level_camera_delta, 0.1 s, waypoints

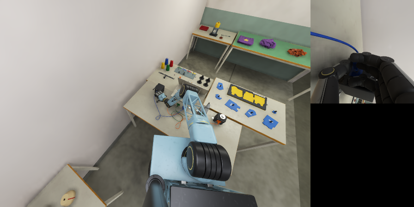R 13 1139 881, -59 25 77, -13 -97 21, 6, tips 0 -35 179, 30 -19 147, 0 -6 165, -30 -22 139. Base. Camera 1210, 0 85 53, 100 0 0

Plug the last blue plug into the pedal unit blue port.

R502500503500500500494t500510498i500500500m500489492r500500500 B500500500
